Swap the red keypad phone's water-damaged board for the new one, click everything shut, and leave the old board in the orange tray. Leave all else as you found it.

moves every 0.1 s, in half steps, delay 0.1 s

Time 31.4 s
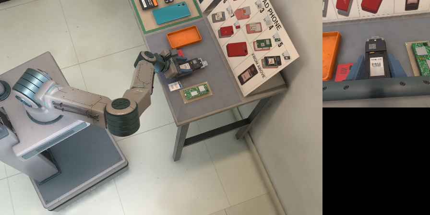C569 R533837426576559527533500406049e473753338

R500480500
R500468500
R498470500
R500472500
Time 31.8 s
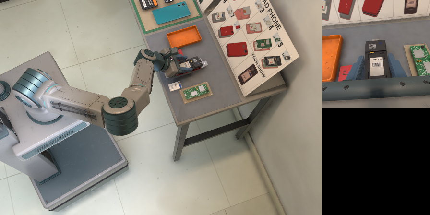C569 R533833426576559527533500406049e472751338

R500482500e494482506
Re498490504
hold
hold
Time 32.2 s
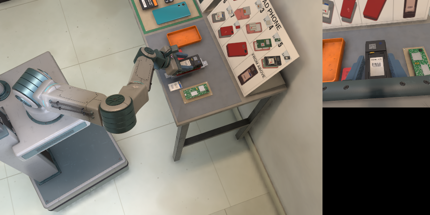C569 R533830426576559527533500406049e470747338

R511500487
R526500472
R547500451
R564502438e484500471
